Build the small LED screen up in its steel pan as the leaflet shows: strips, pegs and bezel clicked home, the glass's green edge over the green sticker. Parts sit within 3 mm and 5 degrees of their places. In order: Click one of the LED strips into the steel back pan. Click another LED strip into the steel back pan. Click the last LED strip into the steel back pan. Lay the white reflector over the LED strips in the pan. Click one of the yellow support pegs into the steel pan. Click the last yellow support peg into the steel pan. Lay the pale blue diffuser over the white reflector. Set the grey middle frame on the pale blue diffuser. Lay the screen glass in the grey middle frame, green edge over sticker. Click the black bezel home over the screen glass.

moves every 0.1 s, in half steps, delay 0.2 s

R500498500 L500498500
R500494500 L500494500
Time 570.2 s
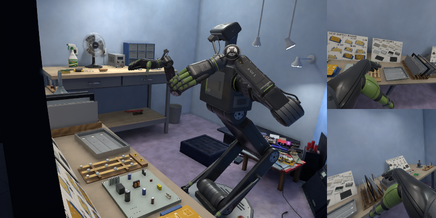C516 R463549624456552426411463527096t515488623i521606624m504606625r487607622l472604602e528590700 L521541503447568551570501572096t515512623i521394624m504394625r487393622l472396602e616556465

R500482500e500482500 L500480500e500482500
R500464500e500466500 L500464500e502464501
R502450501e497452501 L502452501e498456499
R502448501e495448502 L502448501e492458499
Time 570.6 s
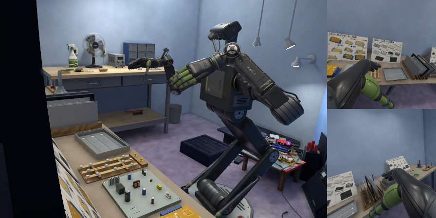C516 R463546624457552426411463527096t515488623i521606624m504606625r487607622l472604602e528588700 L521538503447568551570501571096t515512623i521394624m504394625r487393622l472396602e616555465

R500452500e497452501 L500452500e494458500
R500456500e500458500 L500456500e500458500
R500458500e501460498 L500458500e502458501
R502462501e503464497 L502462501e506458500
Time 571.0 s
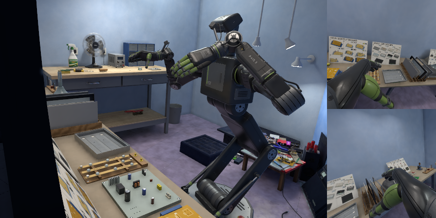C516 R463536624457552426411463527096t515488623i521606624m504606625r487607622l472604602e527578701 L521528503447568551570501572096t515512623i521394624m504394625r487393622l472396602e614546464

R502474501e510476496 L502474501e513464501
hold
hold
hold
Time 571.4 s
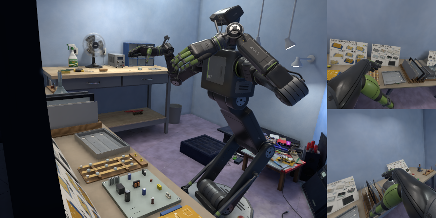C516 R463529624456552426411463527096t515488623i521606624m504606625r487607622l472604602e528570700 L521521503447568551570501571096t515512623i521394624m504394625r487393622l472396602e616537465

hold
hold
hold
Ri498500500m500487500r500495501
Ri496500500m500461491r500472499l501485506
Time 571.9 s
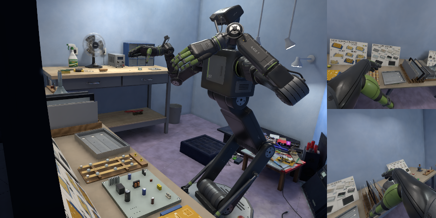C516 R463529624457552426411463527096t515488623i521606624m504606625r487607622l472604602e529570700 L521521503447568551570501572096t515512623i521394624m504394625r487393622l472396602e616536465

Ri495500500m501444468r501440477l505454502
Rm502454454r502442452l507437477
Ri498500500m502478460r505467448l506454454
Rr502493468l504483460
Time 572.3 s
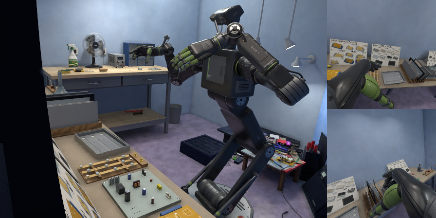C516 R463529624457552426411463527083t515488623i517606624m504566614r485573619l473584609e529570700 L521521503447568551570501572096t515512623i521394624m504394625r487393622l472396602e616536465

Rr500500489l501499481
Rr500500497l500501494
Rt500509501i500491501l501500496 L503502488499496497500
Rt500512501i500489501 L507510457493484491500
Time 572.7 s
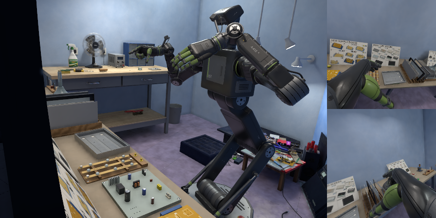C516 R463529624457552426411463527072t515488623i515605624m506544575r490540567l478539563e529570700 L521521503447568551570501572096t515512623i521394624m504394625r487393622l472396602e616536465

Rt500514501i500486501 L513518432489474485500
Rt500512500i500487500 L520520424488470482500
Rt500513500i500487500 L526518420489468480500
Rt500513500i500488500 L529516423489470480500
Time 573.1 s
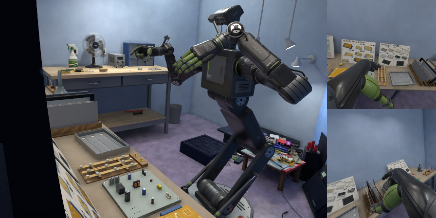C516 R463529624457552426411463527051t515501624i515591625m506544574r490540566l479539560e529570700 L523525492447575540560500580096t515512623i521394624m504394625r487393622l472396602e618535465

Rt500512500i500488500 L526512437492474484500
Rt500510500i500488500 L516504466495486491500
Rt500509500i500488500
Rt500509500i500496500
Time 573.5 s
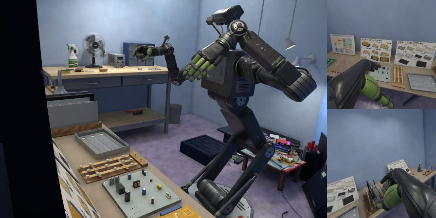C516 R463529624457552426411463527028t515516624i515575625m506544574r490540566l479539560e529570700 L529528477450583525542499591096t515512623i521394624m504394625r487393622l472396602e622533465

Rt500504500i500496500
Rt501507498i501491498m500500499r500500499l500500499
Rt500501500i500498500m499500500r500501500
Rt500508498i500493498m500500499r500500499
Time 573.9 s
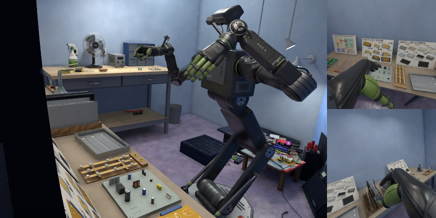C516 R463529624457552426411463527015t515525624i516567625m506544574r490540566l479539560e529570700 L529528477451584524542499591096t515512623i521394624m504394625r487393622l472396602e622533465

R502496501t499499501i499503501m500500501r500500501
Rt500505499i500495499m500500499r500500499
Rt499497501i499504501m500500501r500500501l500500501
Rt500498501
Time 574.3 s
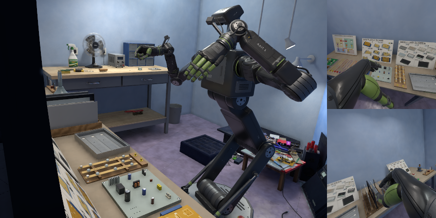C516 R463529624457552426411463527009t515529624i516563625m506544574r490540566l479539559e528570700 L529528477451584524542499591096t515512623i521394624m504394625r487393622l472396602e622533465

hold
R503498499498500499500
R503498493494496498500
R507496483486492497500e501502498
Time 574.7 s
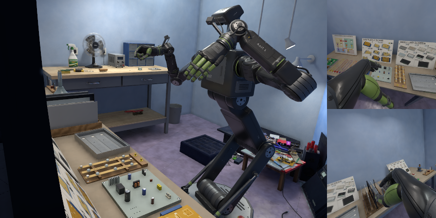C516 R463529624457552426411463527012t515528625i515565625m506544575r490540566l479539560e528570700 L529528477451584524542499591096t515512623i521394624m504394625r487393622l472396602e622533465

R511492472477488493500e502500501
R519488464469482487500e502500501
R523482460461478484500e501504498
R527476455453474479500e501506498
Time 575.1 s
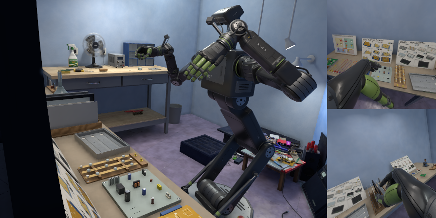C516 R465528619464543417408471525012t515527625i515565625m506544575r490540566l479539560e528570700 L529528477451584524542499591096t515512623i521394624m504394625r487393622l472396602e622533465

R532470453444470473500e503506497
R538462455436466467500e504508495
R539456462430464459500e503508497
R537448472423460449500e503508497
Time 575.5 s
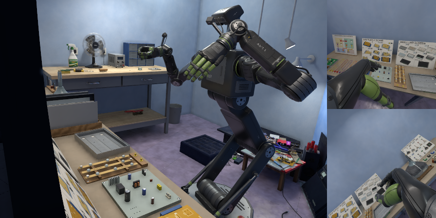C516 R473521608488513402401495511012t515527625i515565625m506544575r490540567l479539560e529571700 L529528477451584524542499591096t515512623i521394624m504394625r487393622l472396602e622533465

R532440485418458443500e504508495
R522436500412456436500e506508496
R510438519410454429500e506508496
R494442536406450423500e504510495
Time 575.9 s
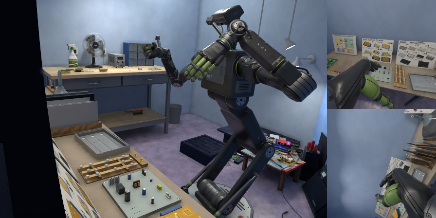C516 R481507603510455411408530474012t515527625i515565625m506544575r490540567l479539560e529573699 L529528477451584524542499591096t515512623i521394624m504394625r487393622l472396602e622533465

R475450550404448418500e504510495
R456466560400450416500
R440486568399450414500
R424512575395450414500e504520484 L501498503
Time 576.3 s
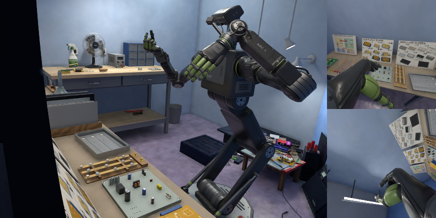C516 R477494613490407464451536420012t515527625i515565625m506544575r490540567l479539560e530575698 L529528477451584524542499591096t515512623i521394624m504394625r487393622l472396602e622533465

R415538576394454416500e505520487
R412564572393458418500e506512491
R415588567392464420500e504510495
R424608560393474424500e504508495
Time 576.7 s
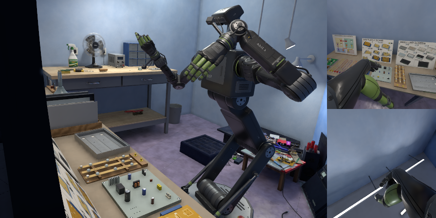C516 R457500631434428521492480402012t515527625i515565625m506544575r490540567l479539560e531577697 L529528477451584524542499591096t515512623i521394624m504394625r487393622l472396602e622533465

R437624550396482427500e504508495
R449634540400490433500e505508493
R466642531407500436500e502508494
R481640525414508441500e502506494
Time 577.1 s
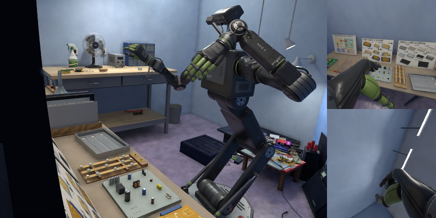C516 R440527643406500535478422442012t515527625i515565625m506544575r490540567l479539560e532579696 L529528477451584524542499591096t515512623i521394624m504394625r487393622l472396602e622533465

R497634518421514444500e502506494
R510624513430518450500e502506494
R520614510441522454500e502506496
R525600508449522460500e500504496
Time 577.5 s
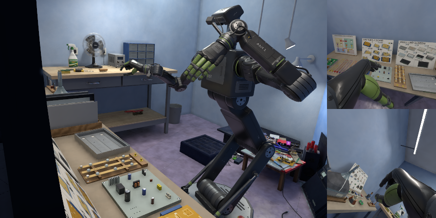C516 R438559647421558522440420497012t515527625i515565625m506544575r490540567l479539560e534580695 L529528477451584524542499591096t515512623i521394624m504394625r487393622l472396602e622533465

R528582505460522466500e499502497
R529570503469520470500e499502497
R524554503476518475500e498502495
R520540504482514482500e499500497
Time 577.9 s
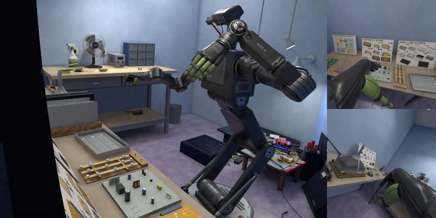C516 R443580648442581509424442530012t515527625i515565625m506544575r490540567l479539560e534582694 L529528477451584524542499591096t515512623i521394624m504394625r487393622l472396602e622533465

R514526502488510487500e499500497
R510512502494506493500e499502497
R504502502e498500499
hold
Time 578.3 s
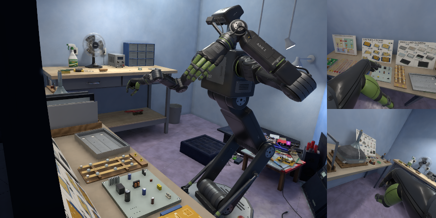C516 R448590648455589502421460546012t515527625i515565625m506544575r490540567l479539560e535582694 L529528477451584524542499591096t515512623i521394624m504394625r487393622l472396602e622533465

hold
hold
B500501500
B501505501
B504512503
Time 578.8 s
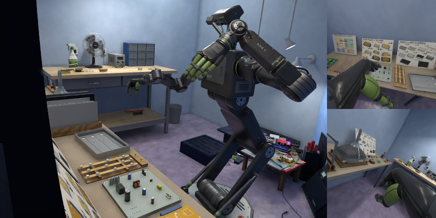C516 R448590648455590502421460547012t515527625i515565625m506544575r490540567l479539560e535582694 L529528477451584524542499591096t515512623i521394624m504394625r487393622l472396602e622533465

B506521505
B508529507
B510536509
B512543511
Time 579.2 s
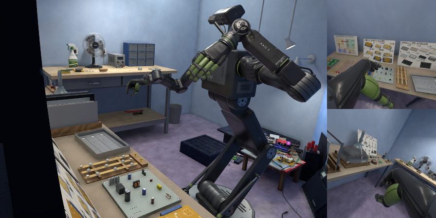C516 R449590641455590501421460546012t515527625i515565625m506544575r490540567l479539560e534582688 L531528471451584523541499591096t515512623i521394624m504394625r487393622l472396602e624533460

B513549512
B514554513
B516558514
B517562516
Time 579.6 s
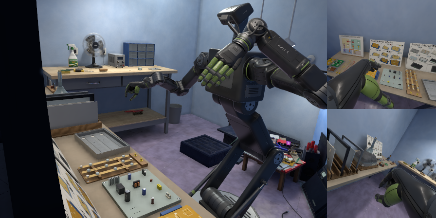C516 R451590616455590500419460543012t515527625i515565625m506544575r490540567l479539560e535582668 L539528448450584522538499592096t515512623i521394624m504394625r487393622l472396602e631533443

B517563516
B517565516
B517566516
B518565516
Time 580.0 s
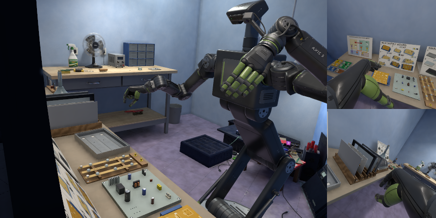C516 R454590581455590498417460539012t515527625i515565625m506544575r490540567l479539560e536582638 L551528418449584519534499594096t515512623i521394624m504394625r487393622l472396602e642533418

B517563516
B517562515
B516558514
R501498503 B514553513
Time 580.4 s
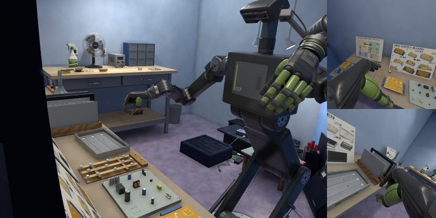C516 R460590546456590496416460535012t515527625i515565625m506544575r490540567l479539560e539582606 L565528387448584517529499596096t515512623i521394624m504394625r487393622l472396602e656533391

B513547512
B512542511
B510535509
B507528507
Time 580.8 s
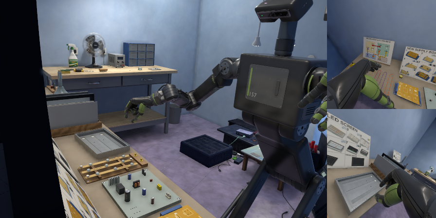C516 R466590517456589494414460532012t515527625i515565625m506544575r490540567l479539560e543582580 L577528363447584515526499597096t515512623i521394624m504394625r487393622l472396602e668533370

B505520505
B503513503
hold
hold
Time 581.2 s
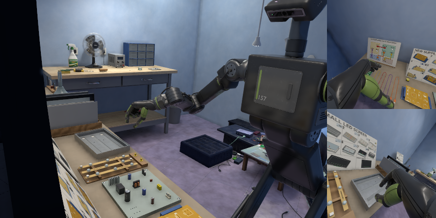C516 R470590504456589493414460530012t515527625i515565625m506544575r490540567l479539560e545582566 L583528351447584514524499597096t515512623i521394624m504394625r487393622l472396602e675533359

hold
hold
L503500497500498500500
hold
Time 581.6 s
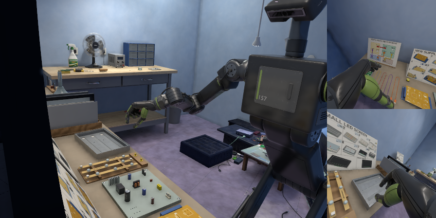C516 R470590504456590493414460530012t515527625i515565625m506544575r490540567l479539560e546582565 L583528352447584514524499597096t515512623i521394624m504394625r487393622l472396602e676533357

hold
hold
R499502497499502497500
R486512475497512490500
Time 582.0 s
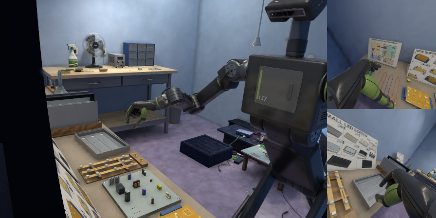C516 R470590503456589493414460530012t515527625i515565625m506544575r490540567l479539560e546582565 L583528351447584513523499597096t515512623i521394624m504394625r487393622l472396602e676533358

R475522449496524483500
R468526435498528480500
R469526433498528480500
R469526433496530479500
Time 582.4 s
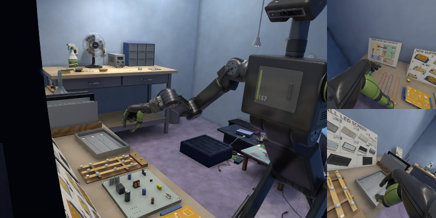C516 R467594496463593496415468541012t515527625i515565625m506544575r490540567l479539560e541586554 L583528351447584513523499597096t515512623i521394624m504394625r487393622l472396602e676533358

R470526436496530479500
R471526439496530479500
R471526439496528479500
R469526438496528479500
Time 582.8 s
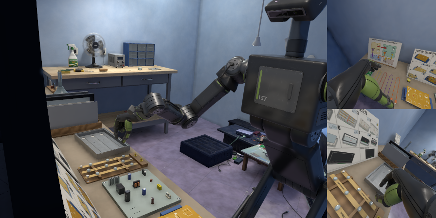C516 R460600482478598500422483560012t515527625i515565625m506544575r490540567l479539560e532588528 L583528351447584513523499597096t515512623i521394624m504394625r487393622l472396602e676533358

R468526440496530479500
R470526442495528481500
R475522451496524483500
R487512473497514490500
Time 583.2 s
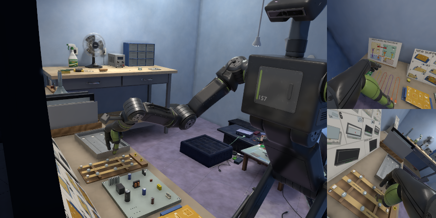C516 R454606468495600501435496576012t515527625i515565625m506544575r490540567l479539560e527580504 L583528351447584513523499597096t515512623i521394624m504394625r487393622l472396602e676533358

R496504494
R500500504
hold
hold
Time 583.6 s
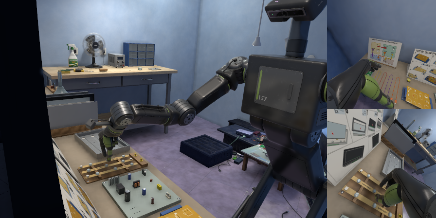C516 R452609462501600500442501582012t515527625i515565625m506544575r490540567l479539560e524571492 L583528351447584513523499597096t515512623i521394624m504394625r487393622l472396602e676533358

hold
hold
R500500504
hold
hold
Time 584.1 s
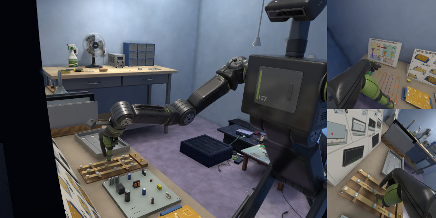C516 R452609462501600499442501581012t515527625i515565625m506544575r490540567l479539560e524571492 L583528351447584513523499597096t515512623i521394624m504394625r487393622l472396602e676533358

hold
R498518504
R497538503502502501500
R498538504
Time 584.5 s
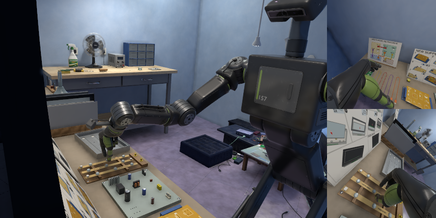C516 R452610462501600499442501581012t515527625i515565625m506544575r490540567l479539560e524571493 L583528351447584513523499597096t515512623i521394624m504394625r487393622l472396602e676533358

R499526502
R501520503
R501514503
R501506503
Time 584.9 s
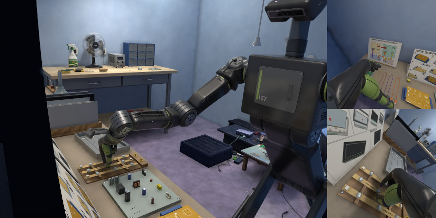C516 R452617463501600500443500582012t515527625i515565625m506544575r490540567l479539560e525572492 L583528351447584513523499597096t515512623i521394624m504394625r487393622l472396602e676533358

hold
hold
Rt500507499i500496500
hold
Rt500506500i501496500
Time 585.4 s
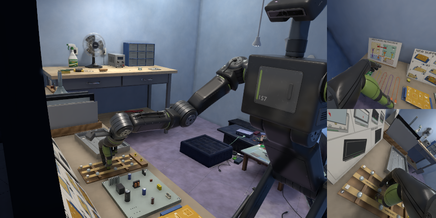C516 R452619463501600500443500582012t515528625i515565625m506544575r490540567l479539560e525572491 L583528351447584513523499597096t515512623i521394624m504394625r487393622l472396602e676533358

Rt500503500i501495500
Rt500503500
Rt500501500i500499500
Rt500503499i500498499m500500498r500500498l500500498
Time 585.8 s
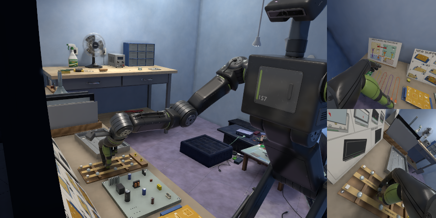C516 R452619463501600500443500582003t515534624i516560626m506544575r490540567l479539560e525572491 L583528351447584513523499597096t515512623i521394624m504394625r487393622l472396602e676533358

Rm500500497r500500497
Rt500505499i500496499m500500497r500500497l501500497
Rm500500497r500500498l501501498
Rr500501498
Rm500500498l500501499
hold
R501492503
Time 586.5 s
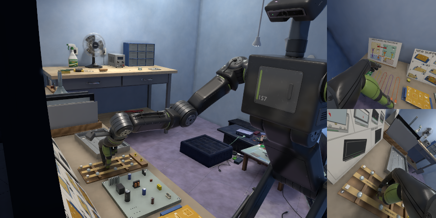C516 R452619463501600500443500582002t515535625i516560626m506544570r490541562l479540557e525572491 L583528351447584513523499597096t515512623i521394624m504394625r487393622l472396602e676533358

R501478503
R500462504500496500500
R501448507500492500500e489496517
R505452515500484500500
